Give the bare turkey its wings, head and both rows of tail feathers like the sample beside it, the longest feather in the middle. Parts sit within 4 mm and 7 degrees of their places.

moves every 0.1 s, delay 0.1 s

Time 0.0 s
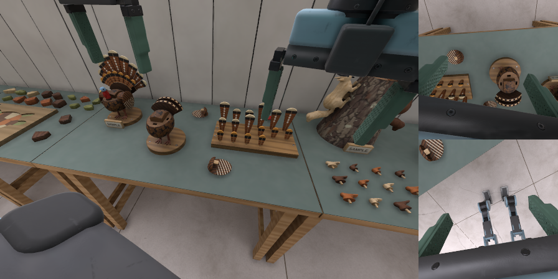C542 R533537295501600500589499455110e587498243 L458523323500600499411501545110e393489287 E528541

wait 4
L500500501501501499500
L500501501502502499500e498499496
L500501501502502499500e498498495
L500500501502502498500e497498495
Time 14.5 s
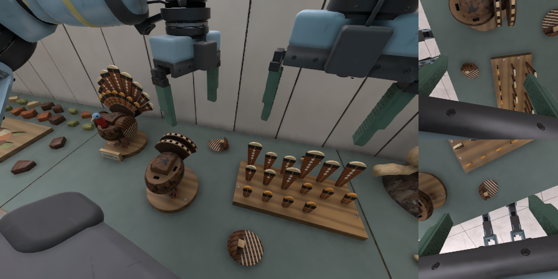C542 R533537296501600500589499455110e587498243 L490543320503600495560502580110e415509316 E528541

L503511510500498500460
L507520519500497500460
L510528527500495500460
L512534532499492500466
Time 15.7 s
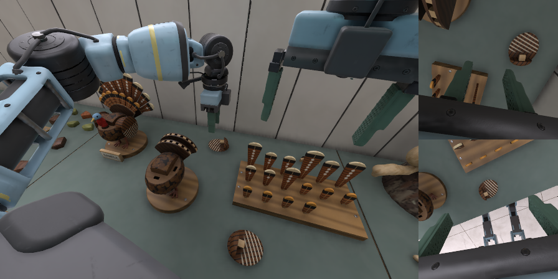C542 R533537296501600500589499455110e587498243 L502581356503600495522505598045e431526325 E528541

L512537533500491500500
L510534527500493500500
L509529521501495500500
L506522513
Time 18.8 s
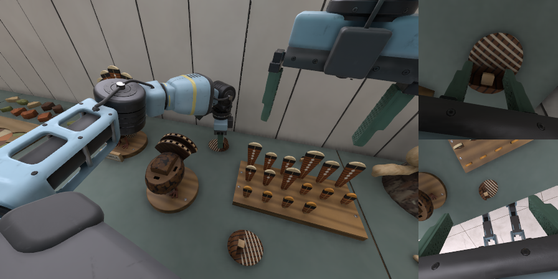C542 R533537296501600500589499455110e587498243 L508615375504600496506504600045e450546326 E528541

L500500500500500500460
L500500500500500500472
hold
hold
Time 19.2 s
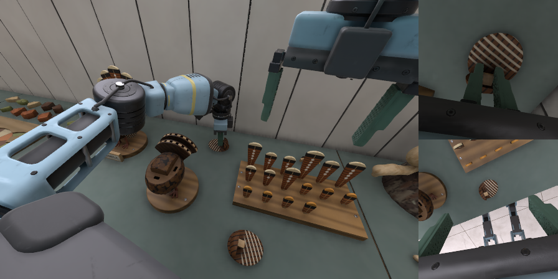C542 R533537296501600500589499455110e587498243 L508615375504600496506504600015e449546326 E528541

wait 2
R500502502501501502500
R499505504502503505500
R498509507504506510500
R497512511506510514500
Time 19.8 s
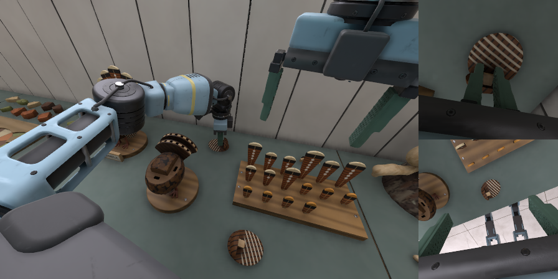C542 R533538296497600501588503453110e589499243 L508615375504600496506504600015e449546326 E528541

R496516515507515519500 L501496500
R495518517506519523500 L501491499
R495517516504523525500 L500482496499501498500
R495516516501525526500e526524488 L500474492497503495500
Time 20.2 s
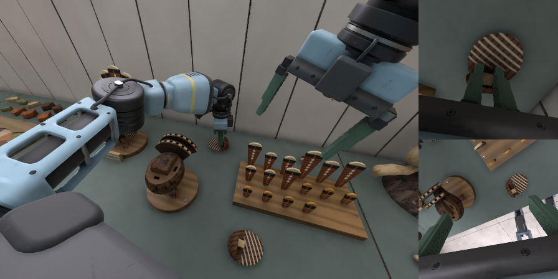C542 R531545302472595513572530437110e600508241 L508613375504600496506504600015e449545326 E528541

R495514515497525526500 L500466482495508488500
R496513514494525526500 L500463471493513482500
R496513514492524526500 L500463465492519476500e449493499
R497513513491523526500 L501466462493523473500e450501496
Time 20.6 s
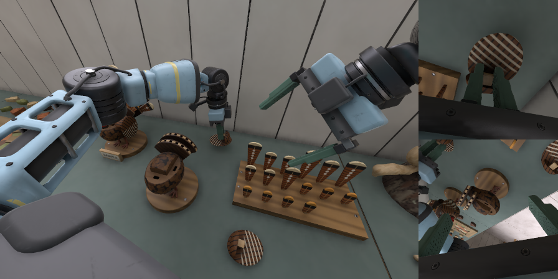C542 R529552309443577527522546414110e611521236 L508598365524596487522508597015e431539327 E528541

R498512513490521527500 L501467462497524471500
R498513514489519529500 L500469462500524470500
R497514514488516530500 L500469463501523469500
R498513515490513530500 L500469464502521469500
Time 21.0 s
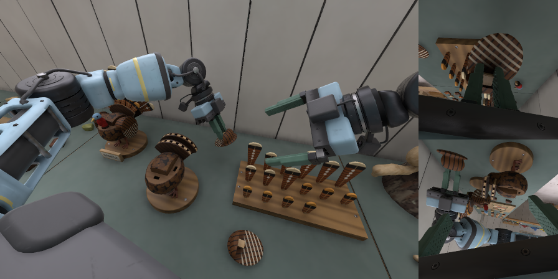C542 R527558315425555536478530407110e616535234 L509584349555579472554492584015e412544324 E528541

R498513515492510529500 L500469466502516471500
R497513514494507526500 L499471468501511473500
R494511513496504522500 L499474472499507477500
R492509512497503518500 L499479477498505482500
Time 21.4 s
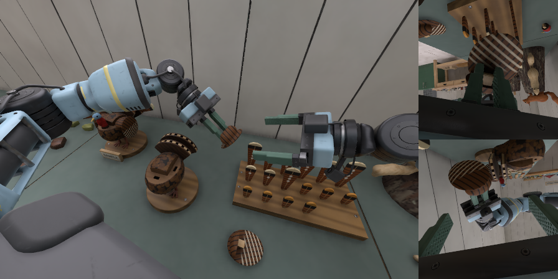C542 R526563321413526542458505410110e616556235 L509571335576553462561464570015e400550319 E528541

R491507510499501511500 L499484483498503487500
R492505508500500506500 L499489489499502490500
R494501504 L500494494
L500498497499500498500
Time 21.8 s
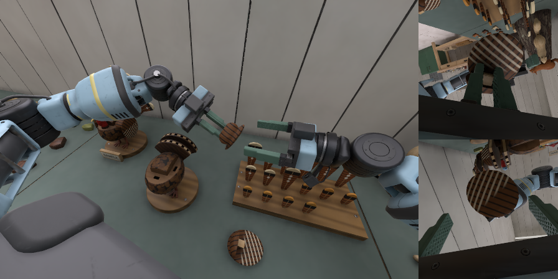C542 R522565325411514543456497410110e613564236 L509565329582539458557454569015e396553317 E528541

R499500500
Re501496500 L500500500
hold
hold
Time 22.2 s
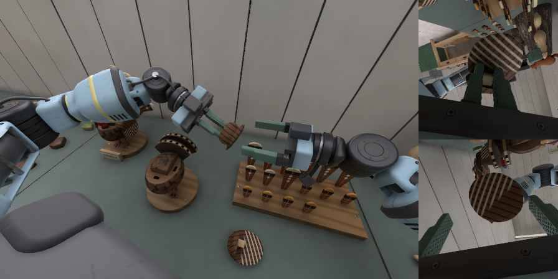C542 R521565325411514543456496410110e613564237 L509564329583537458556454569015e396553316 E528541

R498501498
R495501496501501500500
R493501495
R493502495501500500500
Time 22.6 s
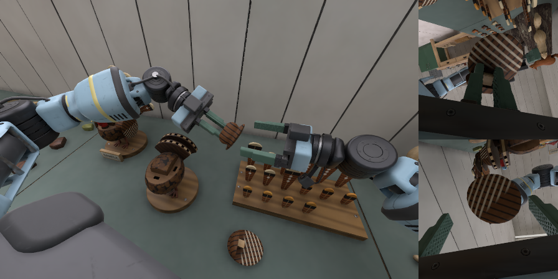C542 R520566324411514544456497410110e613563237 L509564329583538458556454569015e396553316 E528541

R496502497
R498501499
hold
hold
hold
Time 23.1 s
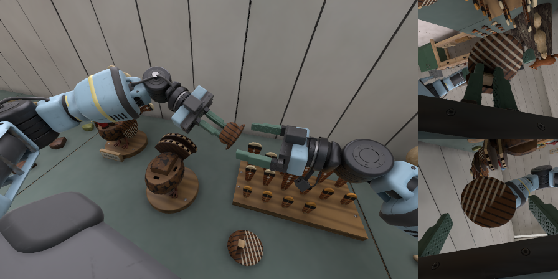C542 R518566323411513544456498410110e613564237 L509564329583538458556454569015e396553316 E528541

R495501502
R491502504500500501500
R487502506
R486502507
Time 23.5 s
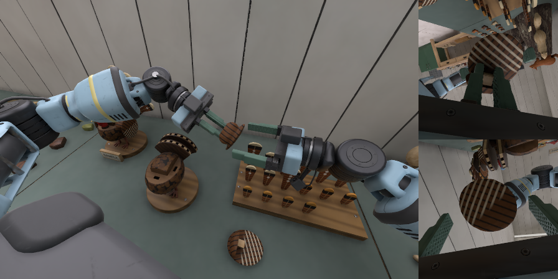C542 R515567325411513544456497410110e611564239 L509564329583538458556454569015e396553316 E528541

R488502506
R493501504
R497500502
hold
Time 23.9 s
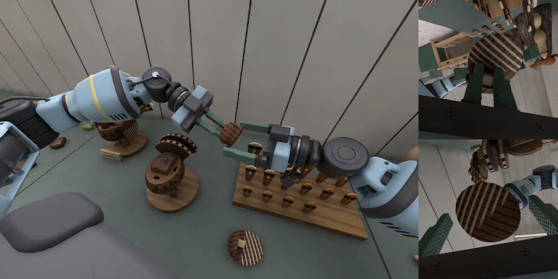C542 R512567326411513544456497410110e609564241 L509564329583538458556454569015e396553316 E528541

hold
R500500500501500500460
R500500500501500500460
R500500500500500500460
R500500500500500500460
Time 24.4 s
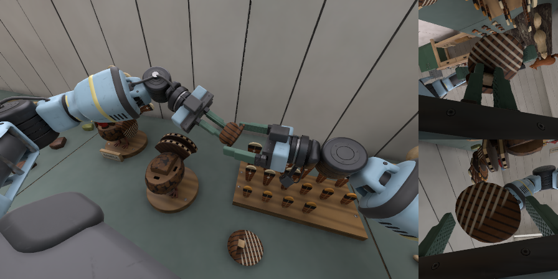C542 R511567327411512544456498410089e608565242 L509564328583538458556454569015e396553316 E528541

R500500499500500500490
R500500499500500500490
R500500499500500500490
hold
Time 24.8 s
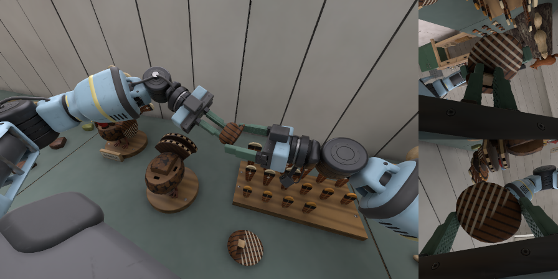C542 R511567326411512544455498411086e608564242 L509564328583538458556454569015e396553316 E528541

hold
hold
hold
L500500501500500500520
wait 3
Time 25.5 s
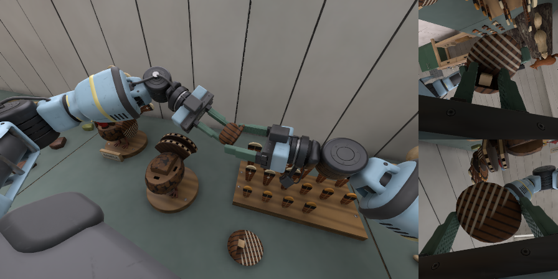C542 R511567326411512544456498410086e608564241 L509564329583537458556454569035e396553317 E528541

L497499501
L493497503
L489495506
L486493508
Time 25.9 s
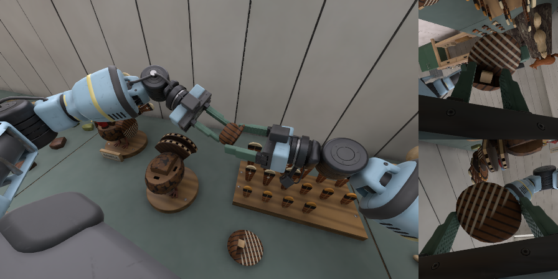C542 R511567326411512544456498410086e609565241 L506563330583537458556454569035e394553316 E528541

L484492505502500500500
L484492499503501501500
R498500499499499500500 L482491492506503501500
R495502498498498499500 L477489487511504501500
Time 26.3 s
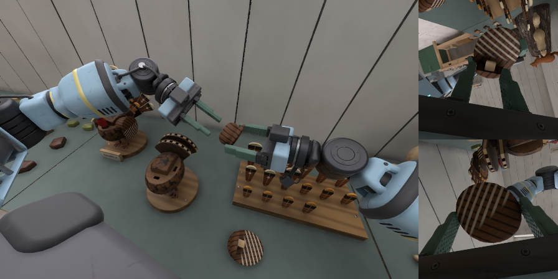C542 R511567326411512544456498410086e609565241 L500560330582539458557452567035e391551314 E528541

R490505496496496498500 L475488483514506500500
R484508494493494497500 L477489482515508499500
R479510492489492497500 L480490484516508498500
R477511491486492497500 L483491486516509498500
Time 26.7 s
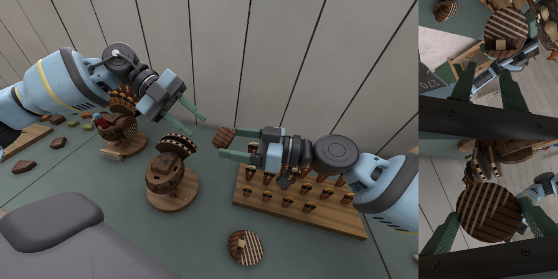C542 R505571324408520534464490407086e605561246 L489554322578549461563438547035e382547307 E528541

R478511491484493497500 L484491487515509498500
R479511491484494497500e485494515 L485492487515509497500
R479510492483494497500e484494515 L485492487515510497500
R478511492483494497500 L486493488514510497500
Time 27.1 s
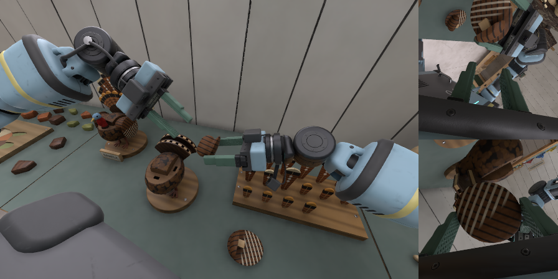C542 R496575319407531518472469409086e599557252 L483550316574555462565427522035e378545303 E528541

R478511492484495496500 L485492488514510498500
R478513492486495496500 L484492487514510498500
R478514494488494496500 L483491485514511498500
R478516496490494496500 L482490484513510499500
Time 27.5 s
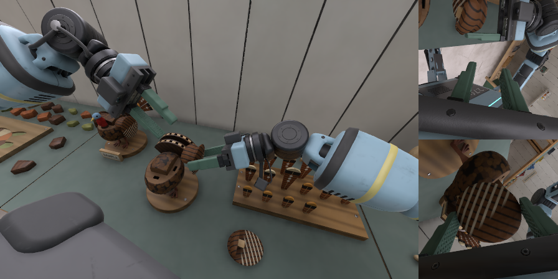C542 R487580316408538505476453415086e593555257 L477547311571561464565424499035e375544300 E528541

R482515499494496496500 L481490485512509501500
R487513502 L481490485510508502500
R493510503499500499500 L484491486508505501500
R497505502 L488493489506504501500
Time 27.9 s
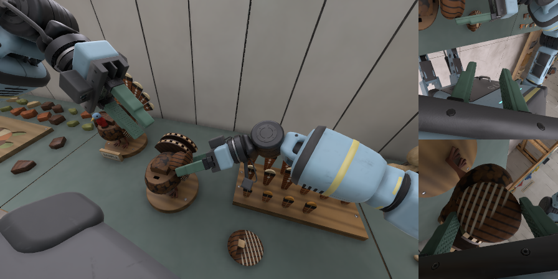C542 R480586316409542497478447418086e584555262 L469542304566567467564426478035e371542296 E528541

R499501501 L492496493503503501500
L497498497501501501500
L499499499
hold
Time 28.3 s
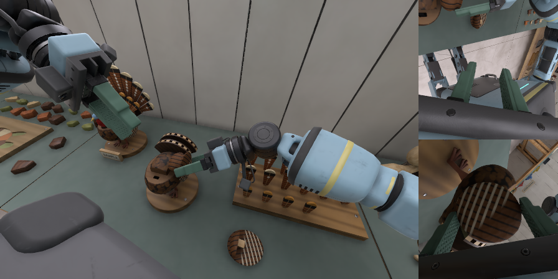C542 R480587317410543497477447418086e582556262 L466541301564570468564429473035e369541294 E528541

hold
hold
R500503499
R501506497501500500500
R500507498
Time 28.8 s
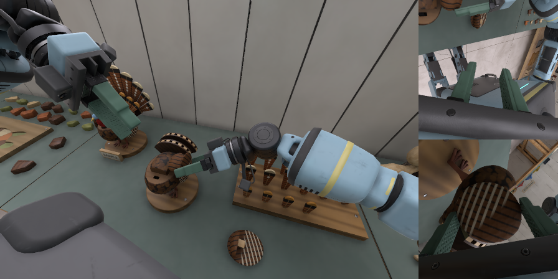C542 R480588316410543497477448418086e583557262 L466541301564570468564428473035e370541294 E528541

R499505500
R498505501
R499504500
R500504500
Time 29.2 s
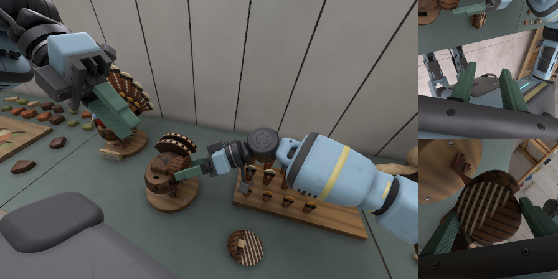C542 R479590316410543498477448418086e582558262 L466541301564570468564428473035e370541294 E528541

R500504500
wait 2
R500500500
hold
R500501500
R500503500
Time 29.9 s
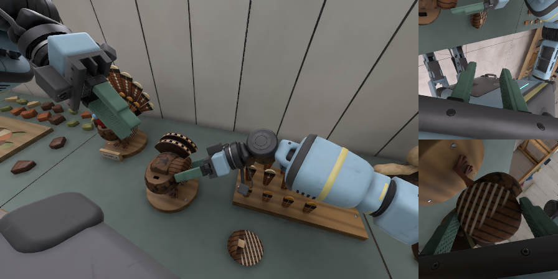C542 R479591316410543498477448418086e582559262 L466541301564570468564428473035e370541294 E528541

R500506500
R500507500
R500505500500500500510
R500503500
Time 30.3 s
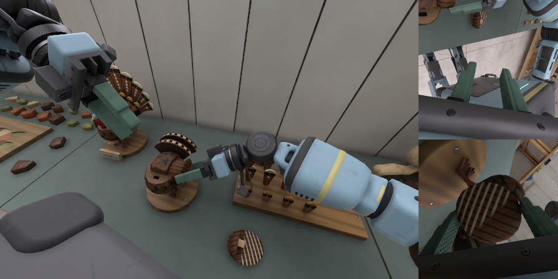C542 R479593316410543498477448418086e582561261 L466541301564570468564428473035e370541294 E528541

hold
hold
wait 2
E492502
E472509
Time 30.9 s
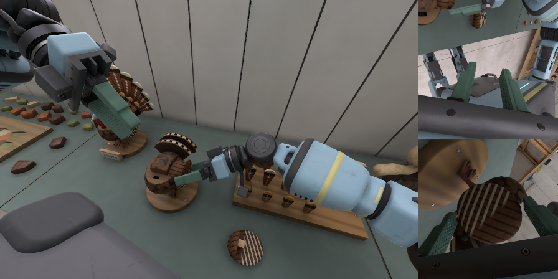C542 R479594316410543498477448418096e582561261 L466541301564570468564428473035e370541294 E528541

E450516
E441519
E453514
hold
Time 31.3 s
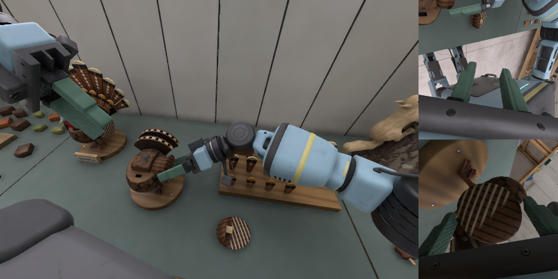C546 R463593311412543480494448415096e574560277 L452539294569570481568428486035e359540268 E517545

hold
hold
hold
hold
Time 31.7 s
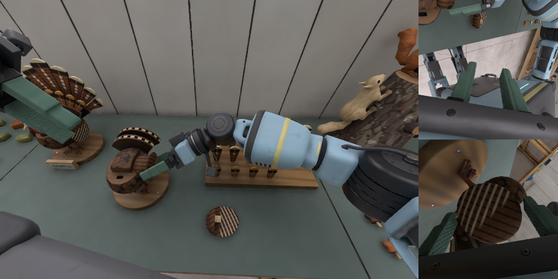C547 R458592309413543475499448415096e571559282 L448539291570570485569428490035e357540260 E513546

hold
R504498501
R508496502e506493500
R513493504e510491499
R516492504e513493498
R515494502501500499500e511495499
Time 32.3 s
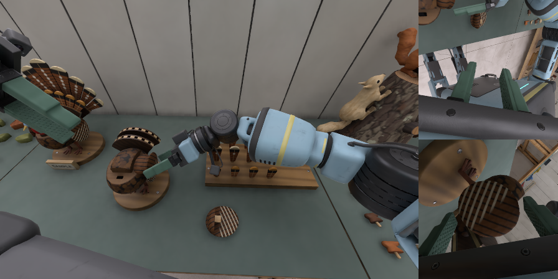C547 R461591310413543475499448415096e573557282 L448539291570570485569428490035e357540259 E513546

R512497500503499498488
R511499497508496497500
R513502494514492496481
R515503491520488494500
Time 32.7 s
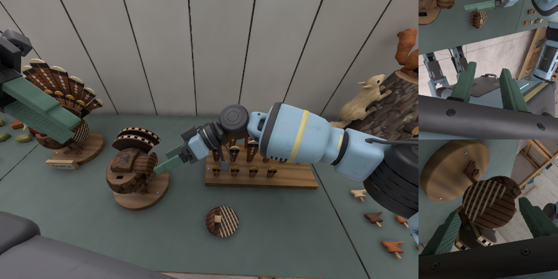C547 R467589310416548476501456410078e579553281 L448539291570570485569428490035e357540259 E513546

R517504488525485493485
R517504488529481494500
R516505488530478495489e508485498
R514505490529476496500e507487498
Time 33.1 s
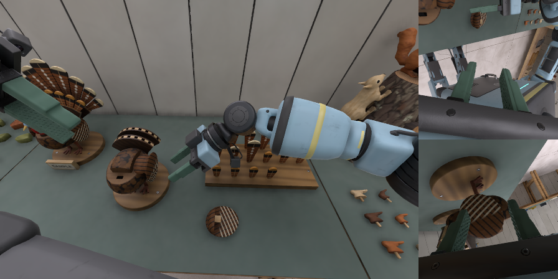C547 R475591305426563478523492403049e583547280 L448539291570570485569428490035e357539259 E513546

R513504491528474497500e506491498
R512504491527473498500e503495499
R511502492527472498500e505495498
R511503492526471498500e503496499
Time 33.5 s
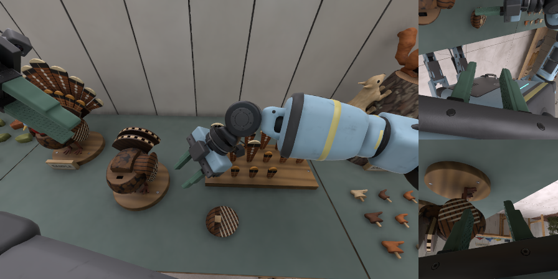C547 R480593301436574480558529424045e585544280 L448539291570570485569428490035e357540259 E513546

R510503493525470498500e503497499
R510502493523470499500e502497499
R510503492522469498500e502497499
R510503493522469498500e500497500
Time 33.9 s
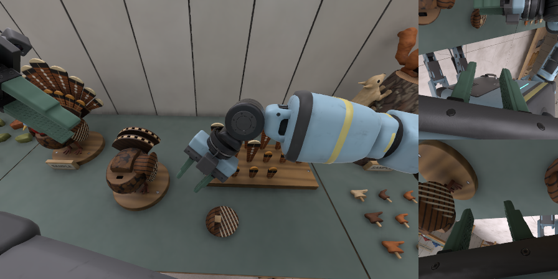C547 R484594299445582482581547465045e586542279 L448539291570570485569428490035e357539260 E513546

R510503493521468498500e500497500
R511502493520467497500e500497500
R511503492519466496500e499495500 L500500500
R511503492518466496500e499494500
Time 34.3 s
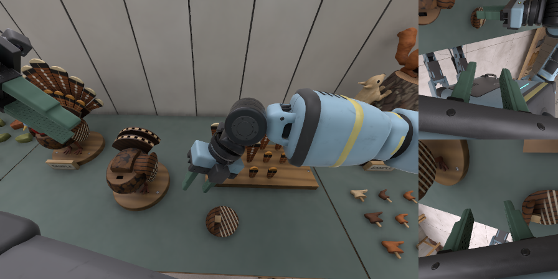C547 R490595295457589486584546529045e587541279 L448539291570570485569428490035e357539259 E513546

R512503492517466495500e499493500
R514504490515465494500e499494500
R514503490514465493500e499493500
R515504489512467492500e498490500
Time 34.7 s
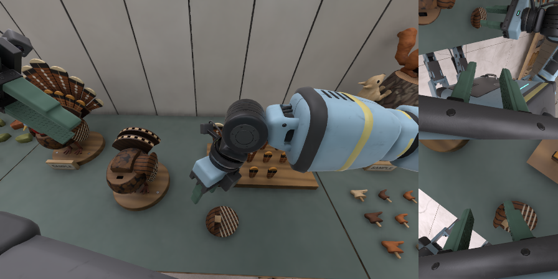C547 R494596292468594489563530571045e587539279 L448539291570570485569428490035e357540259 E513546

R515505489510470491500
R514505489508475490500
R513507490506479491500
R510507492504483493500
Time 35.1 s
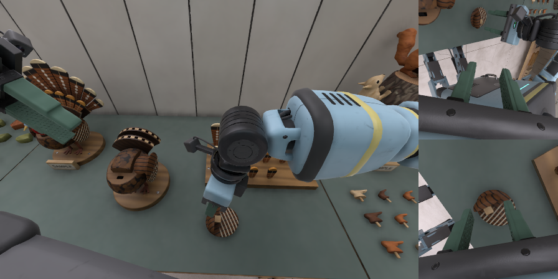C547 R501598287485599493527511596045e585535279 L448539291570570485569428490035e357540259 E513546

R507507495502488495500
R505508496501494496500
R504509497501498497500
R502506498
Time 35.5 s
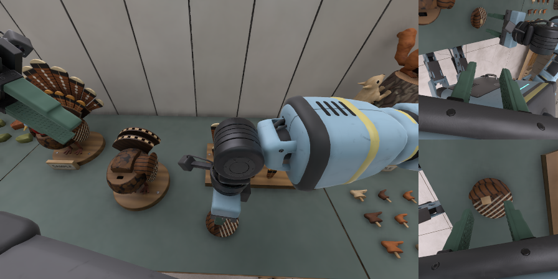C547 R505602285494600495509505599045e584535280 L448539291570570485569428490035e357540259 E513546

R500503499
hold
hold
hold
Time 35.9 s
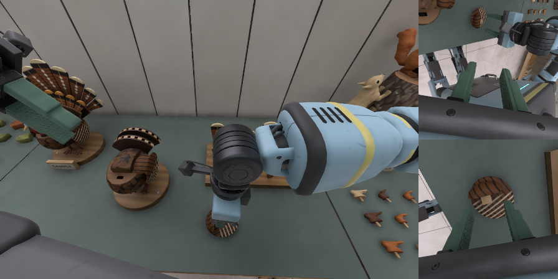C547 R505603284495600496509505599045e584535280 L448539291570570485569428490035e357540259 E513546

R500504500
R501508499500499500500
R501511498
R501513498
R500512498
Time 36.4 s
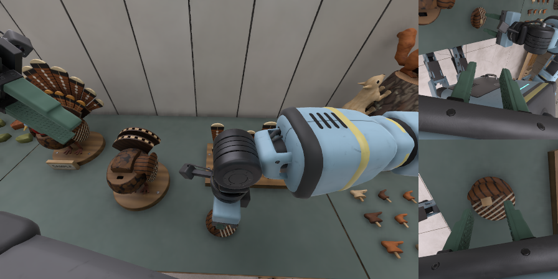C547 R505607284495600496508505600045e584538280 L448539291570570485569428490035e357540259 E513546

R500509499500499501500
R500505499
R500502500
hold
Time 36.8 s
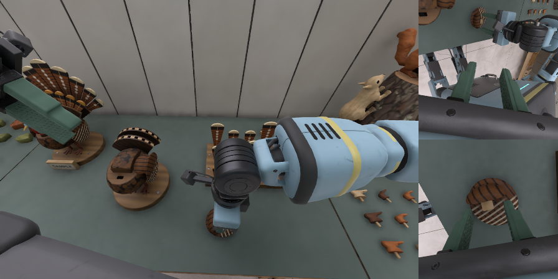C547 R505610283494600496507505600045e584540280 L448539291570570485569428490035e357540259 E513546

hold
R500504500e497499501
R499507500499500500500 Le501500500
R499508500
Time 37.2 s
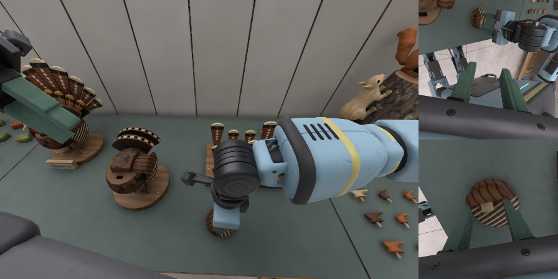C547 R505611283495600495507505600045e583539280 L448539291570570485569429490035e357539259 E513546

R499508500
hold
hold
R500500500500500500460
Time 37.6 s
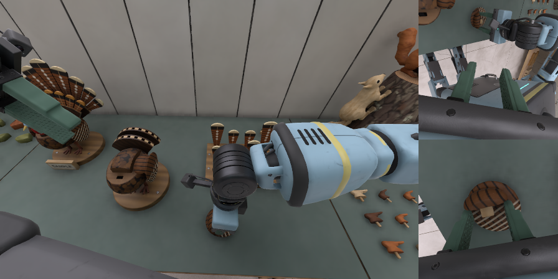C547 R505614283494600495507506600045e583541281 L448539291570570485569428490035e357539259 E513546

R500500500500500500460
R500500500500500500465
hold
hold
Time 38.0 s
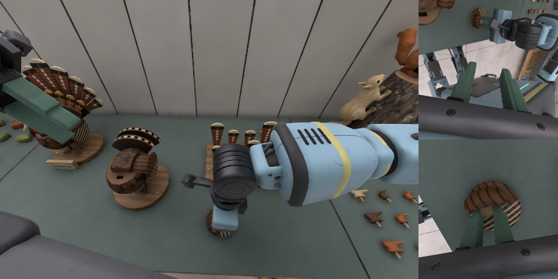C547 R505614283494600495507506600015e583541281 L448539291570570485569428490035e357539259 E513546

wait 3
R500494500
R500487500
R496477501499499504500
R492470502499499508500
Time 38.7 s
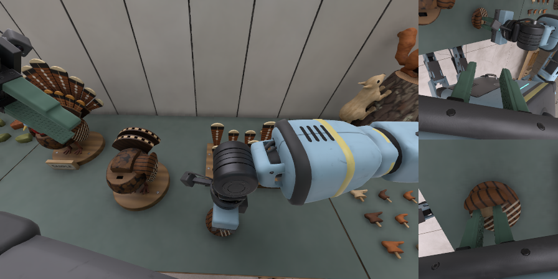C547 R505611283494600495507506600015e583539280 L448539291570570485569428490035e357539259 E513546

R488468504499498512500
R484471505499498516500
R482475505499497518500
R482477505499497518500e515507494 L500501500500501500511
